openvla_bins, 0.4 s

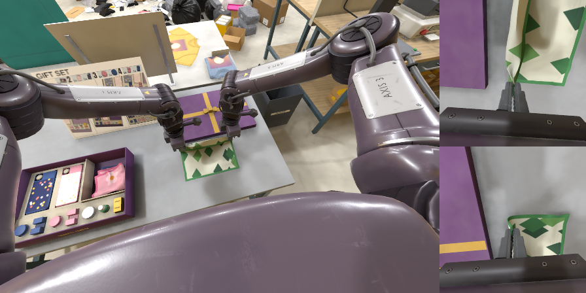R 44 -42 740, 0 50 87, 26 84 -48, 3. L -164 5 712, -1 49 87, 26 84 -48, 3. Base. Head -14 60. Camera 688, 0 -49 -87

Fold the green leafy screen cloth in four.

134 148 124 128 128 128 0 133 148 124 128 128 128 0 128 128 128 128 128
